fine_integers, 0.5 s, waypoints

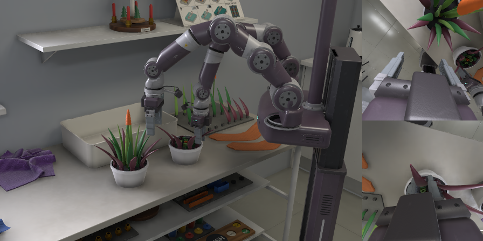R 391 -38 119, -1 0 -100, 30 95 -1, 28. L 523 238 283, 0 0 -100, 0 -100 0, 94. Base. Camera 143 1649 922, 18 -90 -39, -98 -20 2
39069,-3765,11891,-4704,-30918,45,2799,52315,23813,28333,31416,-1,-31,9400,0,0,0

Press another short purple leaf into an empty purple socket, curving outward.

38955,-3773,10501,-4723,-30916,109,0,52315,23732,28350,31429,-2,-19,9400,25,-1,1
